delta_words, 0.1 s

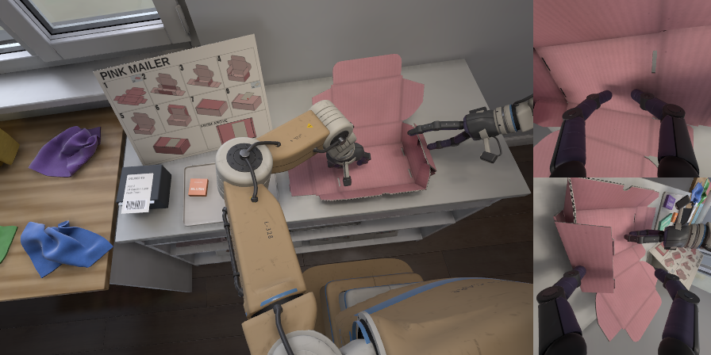R 340 665 379, -74 66 14, -67 -74 -6, 103, tips 0 -62 145, 0 57 147. L 180 774 369, 33 93 17, -94 33 -1, 27, tips 0 21 146, 0 -23 146. Base. Camera 1559, -8 91 40, 100 8 0

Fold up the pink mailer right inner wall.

R left 14 up 5 tipaway 0 close 1t500502500i500501500 L down 14 near 3 tipnear 1 tipright 1 open 20t500520505i500500500
